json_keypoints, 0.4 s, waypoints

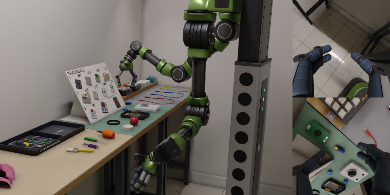R 712 -198 923, -1 0 -100, -59 -81 0, 72, tips 0 -45 144, 12 44 145, -12 44 145. L 211 552 659, 44 37 -82, 64 -77 0, 44, tips 0 31 145, 12 -30 147, -12 -30 146. Base. Camera -529 1839 1379, 46 -86 -22, -88 -48 2
{"right": {"points": [712.7, -197.8, 1043.3, 738.8, -160.6, 923.1, 684.3, -234.7, 923.5], "thumb": [0.0, -45.2, 144.2], "index": [11.5, 43.8, 145.1], "middle": [-11.5, 43.8, 145.1]}, "left": {"points": [158.5, 508.1, 757.8, 231.6, 527.5, 659.2, 190.4, 576.6, 659.2], "thumb": [0.0, 31.1, 145.5], "index": [11.5, -30.3, 146.7], "middle": [-11.5, -30.0, 146.3]}, "base": [0.0, 0.0, 0.000]}

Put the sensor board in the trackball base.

{"right": {"points": [779.0, -153.4, 994.5, 795.5, -129.5, 874.8, 762.6, -174.7, 874.3], "thumb": [0.0, -25.9, 129.5], "index": [11.5, 24.5, 130.3], "middle": [-11.5, 24.5, 130.3]}, "left": {"points": [158.4, 508.0, 757.8, 231.5, 527.3, 659.2, 190.2, 576.6, 659.2], "thumb": [0.0, 30.7, 145.5], "index": [11.5, -30.4, 146.6], "middle": [-11.5, -30.3, 147.2]}, "base": [-0.6, 0.5, 0.000]}
